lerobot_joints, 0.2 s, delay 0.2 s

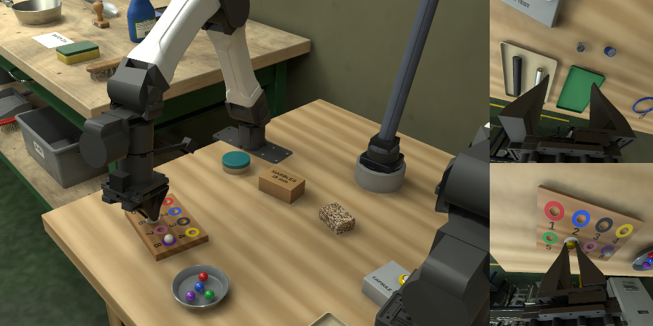R joints 10 22 99 50 90 -2, 411 -242 28, 16 3 -99, -20 98 0, 15. L joints 0 26 75 80 89 1, 397 294 111, -2 -2 -100, -1 100 -2, 75. Camera 855 367 599, -64 -55 -53, -66 76 0
{"right_j1.pos": 9.6, "right_j2.pos": 22.0, "right_j3.pos": 98.8, "right_j4.pos": 49.9, "right_j5.pos": 89.9, "right_j6.pos": -1.7, "right_grip.pos": 20, "left_j1.pos": 0.4, "left_j2.pos": 25.7, "left_j3.pos": 75.5, "left_j4.pos": 80.2, "left_j5.pos": 89.1, "left_j6.pos": 0.9, "left_grip.pos": 100}

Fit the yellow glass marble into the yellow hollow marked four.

{"right_j1.pos": 10.8, "right_j2.pos": 16.1, "right_j3.pos": 98.8, "right_j4.pos": 49.8, "right_j5.pos": 90.1, "right_j6.pos": -1.3, "right_grip.pos": 17, "left_j1.pos": 0.4, "left_j2.pos": 25.7, "left_j3.pos": 75.5, "left_j4.pos": 80.2, "left_j5.pos": 89.1, "left_j6.pos": 0.9, "left_grip.pos": 100}
